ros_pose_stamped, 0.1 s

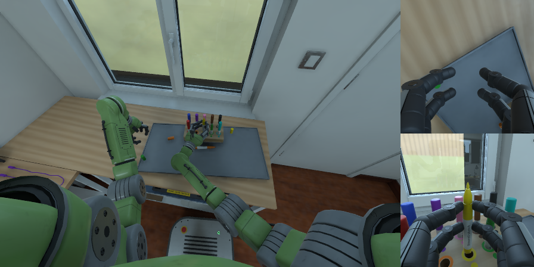R 619 27 145, 93 -37 0, -37 -93 1, 9, tips 19 -11 146, 18 14 147, -18 13 146, -18 -12 146. L 518 360 143, 21 0 -98, 85 -50 19, 35, tips 19 25 146, 18 -26 146, -18 -26 147, -18 25 147. Base. Camera 107 7 737, 60 4 -80, 7 -100 0
right_pose: {position: {x: 0.6187, y: 0.0268, z: 0.1451}, orientation: {x: 0.694, y: -0.129, z: 0.695, w: 0.139}}
right_gripper: {position: 0.0095}
right_thumb: {thumb_x: 0.0185, thumb_y: -0.0113, thumb_z: 0.1462}
right_index: {index_x: 0.0184, index_y: 0.0141, index_z: 0.1469}
right_middle: {middle_x: -0.0184, middle_y: 0.0130, middle_z: 0.1464}
right_ring: {ring_x: -0.0184, ring_y: -0.0124, ring_z: 0.1461}
left_pose: {position: {x: 0.5183, y: 0.3596, z: 0.1427}, orientation: {x: 0.861, y: 0.498, z: 0.091, w: 0.055}}
left_gripper: {position: 0.0351}
left_thumb: {thumb_x: 0.0188, thumb_y: 0.0254, thumb_z: 0.1465}
left_index: {index_x: 0.0184, index_y: -0.0257, index_z: 0.1464}
left_middle: {middle_x: -0.0184, middle_y: -0.0257, middle_z: 0.1466}
left_ring: {ring_x: -0.0184, ring_y: 0.0251, ring_z: 0.1468}
base: {forward: 0.0000, left: 0.0000, turn_left: 0.000}

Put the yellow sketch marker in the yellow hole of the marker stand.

right_pose: {position: {x: 0.6194, y: 0.0252, z: 0.1452}, orientation: {x: 0.694, y: -0.129, z: 0.694, w: 0.139}}
right_gripper: {position: 0.0005}
right_thumb: {thumb_x: 0.0185, thumb_y: 0.0049, thumb_z: 0.1381}
right_index: {index_x: 0.0184, index_y: -0.0116, index_z: 0.1344}
right_middle: {middle_x: -0.0184, middle_y: -0.0115, middle_z: 0.1340}
right_ring: {ring_x: -0.0184, ring_y: 0.0112, ring_z: 0.1341}
left_pose: {position: {x: 0.5185, y: 0.3597, z: 0.1426}, orientation: {x: 0.861, y: 0.498, z: 0.091, w: 0.055}}
left_thumb: {thumb_x: 0.0189, thumb_y: 0.0251, thumb_z: 0.1466}
left_index: {index_x: 0.0184, index_y: -0.0259, index_z: 0.1464}
left_middle: {middle_x: -0.0184, middle_y: -0.0267, middle_z: 0.1470}
left_ring: {ring_x: -0.0184, ring_y: 0.0256, ring_z: 0.1467}
base: {forward: 0.0003, left: 0.0000, turn_left: 0.000}
